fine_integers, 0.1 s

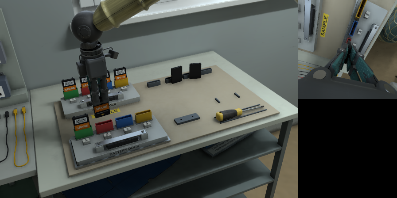R 802 123 170, 0 -1 -100, -96 27 0, 8. Base. Camera 71 503 667, 66 -52 -54, -64 -76 -5
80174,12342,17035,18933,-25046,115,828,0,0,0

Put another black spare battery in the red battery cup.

80134,12455,16210,18199,-25669,34,46,-1,1,1
